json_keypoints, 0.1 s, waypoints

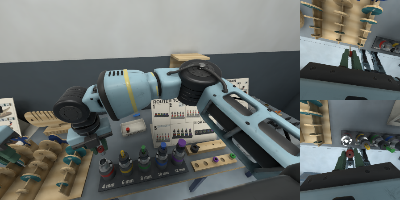R 331 129 243, 0 0 -100, 29 -96 0, 23. L 329 388 274, 0 1 -100, -1 -100 -1, 10. Base. Head -10 36. Camera 105 -15 604, 80 -15 -58, -18 -98 0
{"right": {"points": [331.3, 129.4, 363.0, 325.2, 149.9, 243.0, 337.8, 108.8, 243.1]}, "left": {"points": [328.6, 386.2, 394.0, 328.7, 372.4, 273.8, 329.1, 402.8, 274.2]}, "base": [0.0, 0.0, 0.000], "head": [-0.179, 0.620]}

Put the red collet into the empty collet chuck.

{"right": {"points": [331.3, 147.3, 320.3, 329.1, 157.5, 200.3, 335.0, 138.4, 200.2]}, "left": {"points": [327.4, 385.6, 394.3, 328.8, 376.8, 274.2, 329.0, 396.8, 274.4]}, "base": [0.1, 0.1, 0.000], "head": [-0.175, 0.620]}
